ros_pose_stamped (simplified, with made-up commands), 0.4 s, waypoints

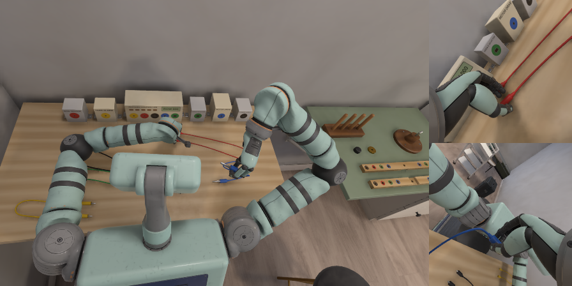R 274 -206 1107, 8 24 -97, -94 33 0, 9, tips 13 28 104, 18 50 105, 4 50 105. L 574 -85 818, 0 0 -100, -95 33 0, 26, tips 13 -20 105, 18 -59 105, 4 -58 105. Base. Camera 3 -2 1653, 53 -24 -81, -15 -97 19
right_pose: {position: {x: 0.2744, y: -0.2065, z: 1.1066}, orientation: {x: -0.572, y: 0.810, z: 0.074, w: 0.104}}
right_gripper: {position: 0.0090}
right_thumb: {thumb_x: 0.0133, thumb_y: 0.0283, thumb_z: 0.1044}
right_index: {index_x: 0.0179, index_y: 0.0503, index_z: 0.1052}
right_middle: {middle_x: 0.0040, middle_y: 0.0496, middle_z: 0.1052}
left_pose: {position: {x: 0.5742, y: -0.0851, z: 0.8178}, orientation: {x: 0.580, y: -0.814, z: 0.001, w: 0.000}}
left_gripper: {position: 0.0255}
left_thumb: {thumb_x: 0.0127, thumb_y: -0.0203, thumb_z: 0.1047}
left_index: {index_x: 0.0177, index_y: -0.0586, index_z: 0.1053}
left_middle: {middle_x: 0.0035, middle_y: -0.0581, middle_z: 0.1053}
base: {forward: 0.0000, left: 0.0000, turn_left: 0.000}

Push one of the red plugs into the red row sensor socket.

right_pose: {position: {x: 0.2744, y: -0.2062, z: 1.1067}, orientation: {x: -0.572, y: 0.810, z: 0.074, w: 0.104}}
right_gripper: {position: 0.0000}
right_thumb: {thumb_x: 0.0146, thumb_y: 0.0503, thumb_z: 0.0954}
right_index: {index_x: 0.0169, index_y: 0.0365, index_z: 0.0994}
right_middle: {middle_x: 0.0041, middle_y: 0.0410, middle_z: 0.1013}
left_pose: {position: {x: 0.5745, y: -0.0856, z: 0.8109}, orientation: {x: 0.581, y: -0.814, z: -0.001, w: 0.002}}
left_gripper: {position: 0.0253}
left_thumb: {thumb_x: 0.0128, thumb_y: -0.0203, thumb_z: 0.1047}
left_index: {index_x: 0.0177, index_y: -0.0580, index_z: 0.1056}
left_middle: {middle_x: 0.0035, middle_y: -0.0583, middle_z: 0.1054}
base: {forward: 0.0001, left: -0.0002, turn_left: 0.000}
